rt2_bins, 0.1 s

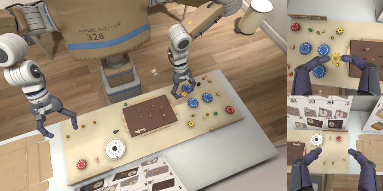R 457 -278 1069, 50 0 -87, 0 -100 0, 72, tips 0 -44 146, 0 44 147. L 428 257 931, 50 8 -86, 14 -99 -1, 27, tips 0 23 130, 0 -21 130. Base. Camera 700 -41 1651, -42 13 -90, 34 94 -2

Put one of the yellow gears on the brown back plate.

0 128 128 128 128 128 128 109 128 128 128 128 128 128 126 109 128 129 128 102 229 128 128 128 128 128 128 128 128 128
